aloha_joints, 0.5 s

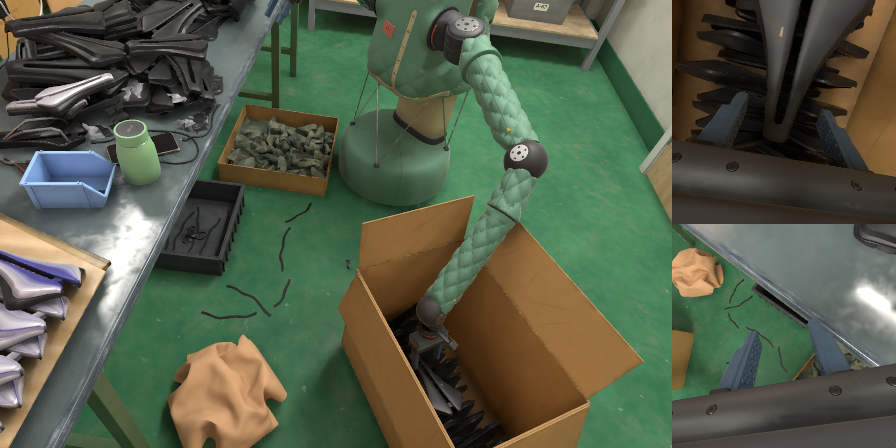R joints 139 49 -114 137 -96 71 -97, 598 -142 838, 60 5 -80, 8 -100 0, 50. L joints 76 65 -124 62 88 -43 85, 693 866 185, 6 26 -96, 98 -21 0, 72. Torso joints 258. Camera 1424 1138 1506, -47 -49 -73, -78 61 9
[1.325, 1.131, -2.157, 1.083, 1.531, -0.748, 1.486, 0.65, 2.420, 0.861, -1.991, 2.391, -1.680, 1.243, -1.688, 0.45, 0.258]

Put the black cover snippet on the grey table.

[1.330, 1.133, -2.156, 1.088, 1.527, -0.752, 1.489, 0.73, 2.420, 0.861, -1.991, 2.391, -1.680, 1.243, -1.688, 0.45, 0.258]
